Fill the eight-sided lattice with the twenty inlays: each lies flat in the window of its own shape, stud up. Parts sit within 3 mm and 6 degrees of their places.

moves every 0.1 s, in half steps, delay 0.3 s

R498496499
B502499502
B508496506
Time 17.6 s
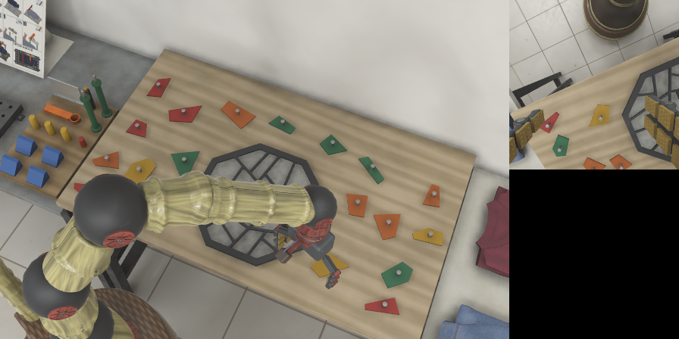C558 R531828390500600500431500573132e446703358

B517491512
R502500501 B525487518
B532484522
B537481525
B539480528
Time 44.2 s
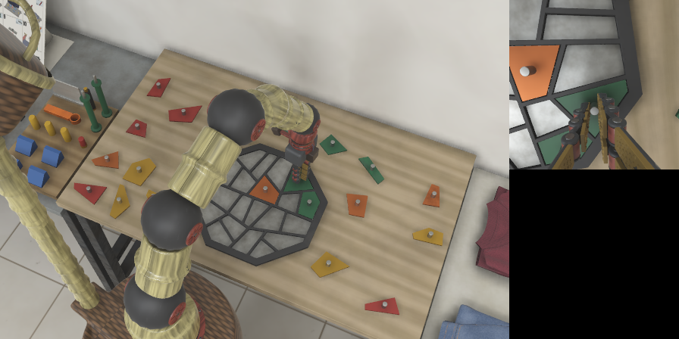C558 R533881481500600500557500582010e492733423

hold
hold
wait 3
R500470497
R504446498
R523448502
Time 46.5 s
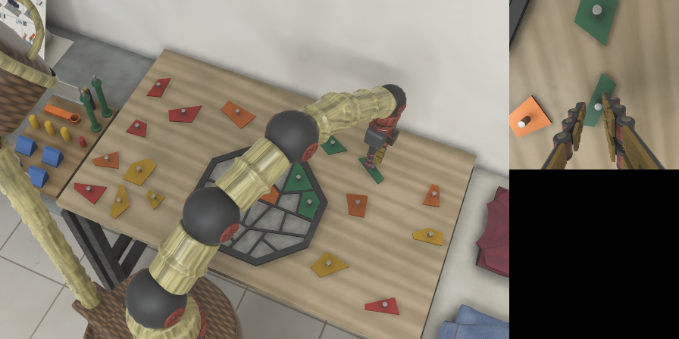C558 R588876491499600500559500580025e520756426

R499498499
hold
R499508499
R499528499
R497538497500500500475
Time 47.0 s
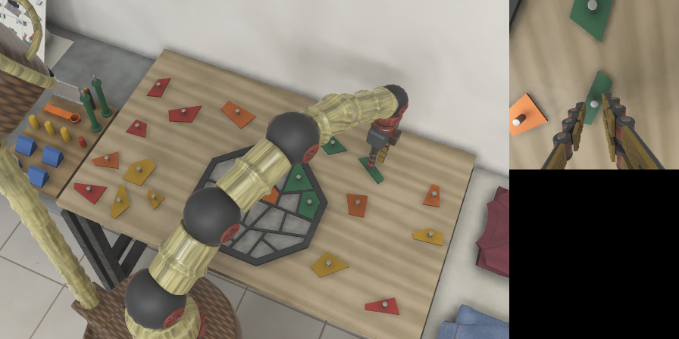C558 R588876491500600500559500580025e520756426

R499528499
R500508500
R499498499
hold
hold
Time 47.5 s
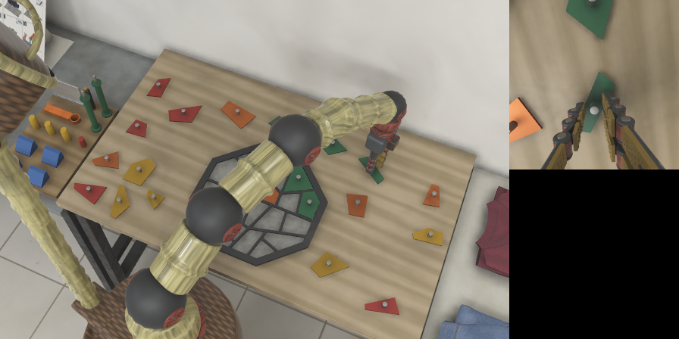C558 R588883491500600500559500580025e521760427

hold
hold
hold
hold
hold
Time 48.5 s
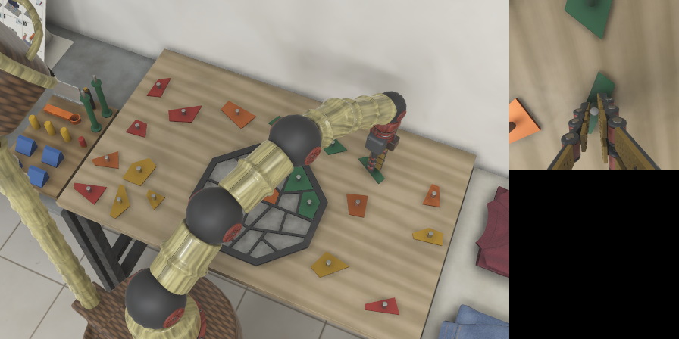C558 R588883491500600500559500580010e521760427

R494454497500498500500
R473442499500482500500
R443450499500462500500
R412460503500440500500
R387470504499422501500
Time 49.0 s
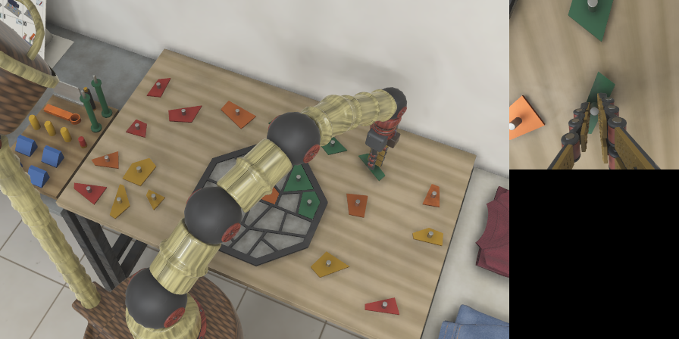C558 R586876491500600500556500583010e519755426

R369484506497410500500
R362490507499404501500
R360494506499402501500
R360496503499402501500
R361498502499402501500
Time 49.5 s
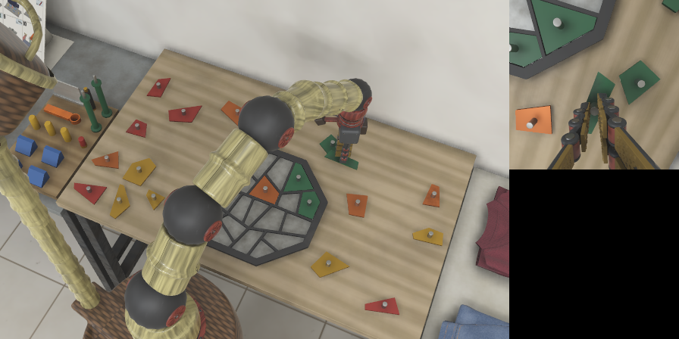C558 R558870492501600500489500599010e502739425

R363500503499404501500
R371504503499408501500
R383508502500416503500
R408510501500434503500
R436510501500454503500
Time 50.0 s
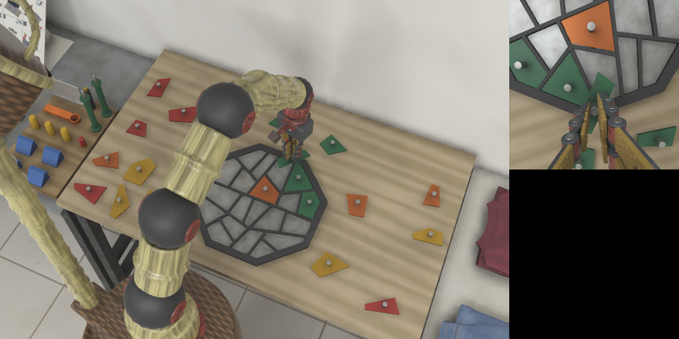C558 R522871494501600500417501556010e484729425

R467506500499476501500
hold
R501496499501498501500
hold
hold
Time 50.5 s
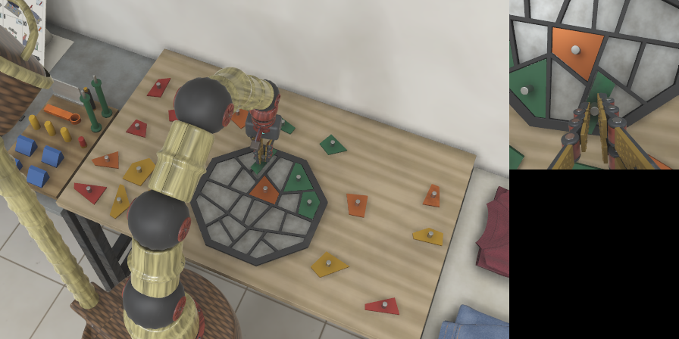C558 R507873494500600500403501523010e478728426

hold
hold
hold
hold
hold
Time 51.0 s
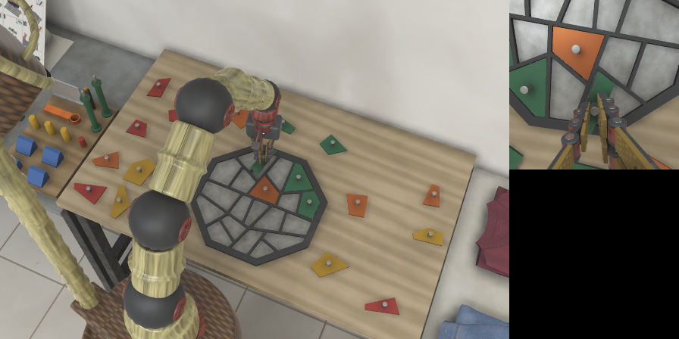C558 R507873494500600500403500523010e478728425

R503514497501502499500
R504530498503504497500
R501532499503502497500
R501520499
R498512496
R500510494
hold
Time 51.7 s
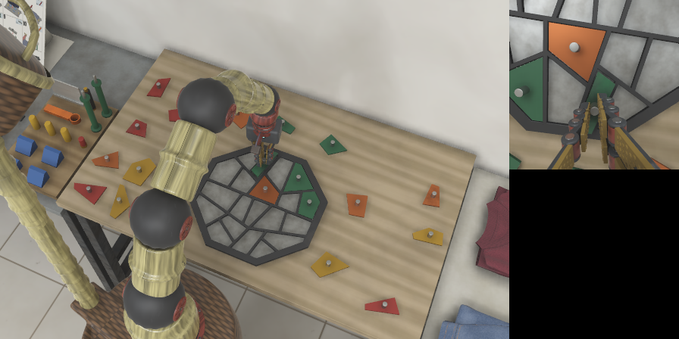C558 R508879495501600502403501524010e479731428

hold
hold
R500498497500500500514
hold
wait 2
R500496497
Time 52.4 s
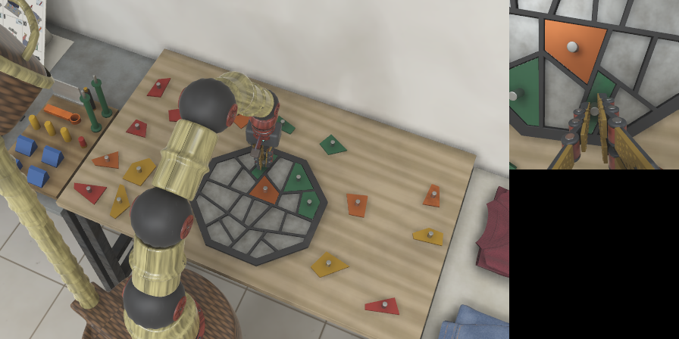C558 R508881494501600502403501524010e479732429

hold
hold
hold
hold
hold
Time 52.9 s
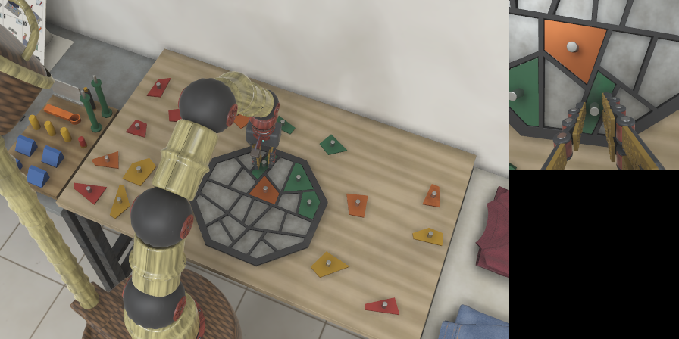C558 R508881494501600502403501524024e479732429

R500470497
R501446501
R508446518
R515472533
R526488563
R535492582499498501500
R538494594
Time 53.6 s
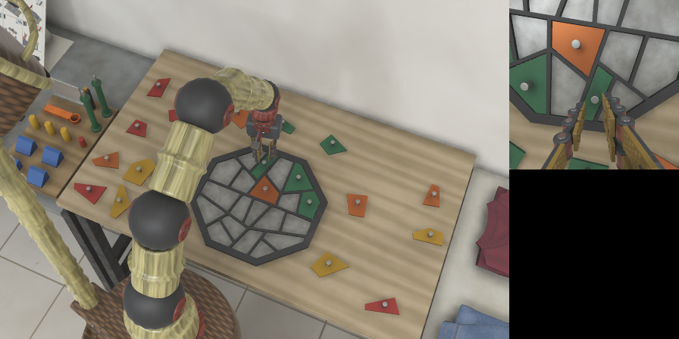C558 R509873498502600502403501524024e478730427

R540496595500498500500
R535502591500498500500
R534506584
R526510566501498501500
R520510546
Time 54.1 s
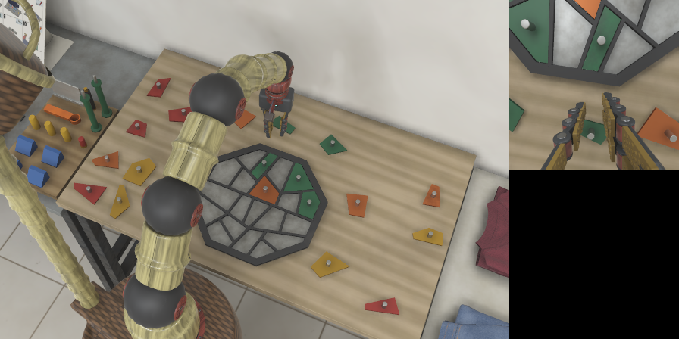C558 R518873522500600500403500522024e484743441

R511506521
hold
hold
hold
R500518497
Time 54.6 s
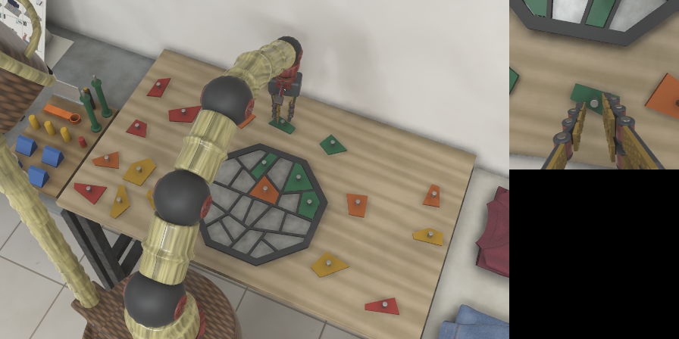C558 R523876533500600500402500522024e487753448

R500538497500500500475
R498538496
R500516497
hold
hold
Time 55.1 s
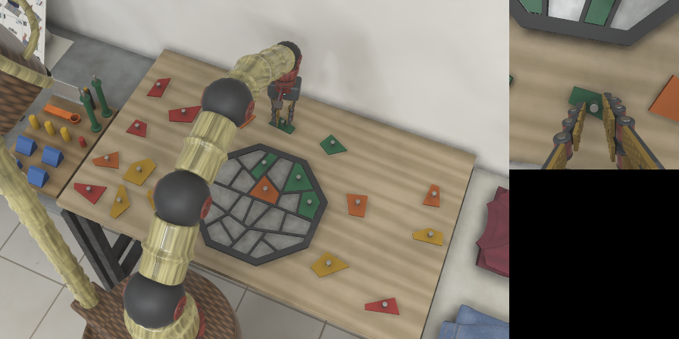C558 R522882533500600500402500522024e487757449

hold
hold
hold
hold
hold
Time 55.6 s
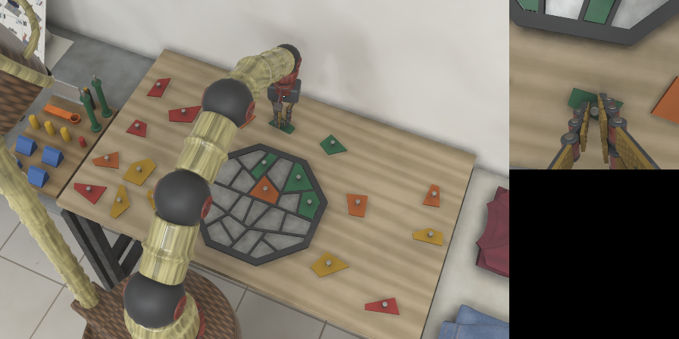C558 R522882532500600500402500522011e487757449

R500476497
R498456493500498500500
R491442475501484499500
R480448448500466500500
R465460418500446500500
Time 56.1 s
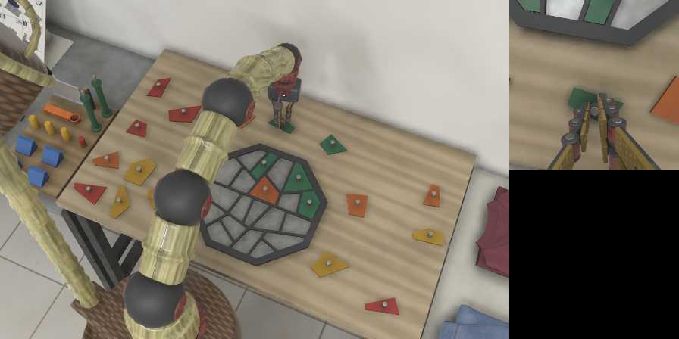C558 R522879532500600500402500521010e487754448

R456472395499430501500
R449484378497420500500
R446488373497414500500
R445494372497412500500
R445496372497412500500
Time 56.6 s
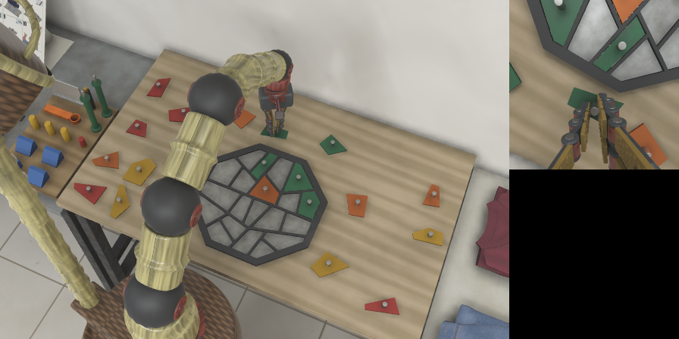C558 R513870511500600501404501471010e481735433

R445500372497412500500
R446502373497412500500
R449506378497418500500
R454508388497426500500
R463510413497440503500
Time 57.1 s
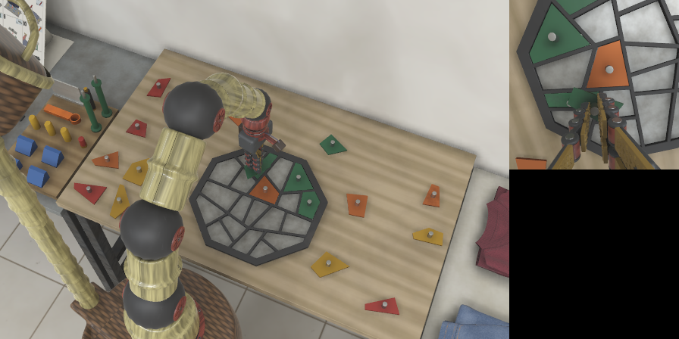C558 R499870479501600501453501412010e472720415

R474510440499456501500
R488506469499478501500
R495500487
hold
R501496499500500500500
